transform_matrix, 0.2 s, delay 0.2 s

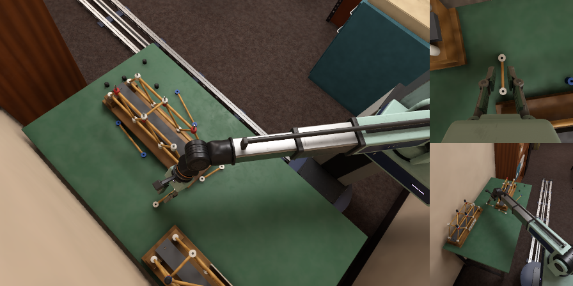R 793 -503 66, 53 -7 -85, -14 -99 0, 24. Base. Camera 899 -334 1012, -35 -17 -92, -68 72 12
matrix: 0.839 -0.144 0.525 0.793 -0.125 -0.990 -0.073 -0.503 0.530 -0.004 -0.848 0.066; gripper: 0.024
base: 0.000 0.000 0.000

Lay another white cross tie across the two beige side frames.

matrix: 0.839 -0.144 0.525 0.793 -0.125 -0.990 -0.072 -0.503 0.530 -0.005 -0.848 0.058
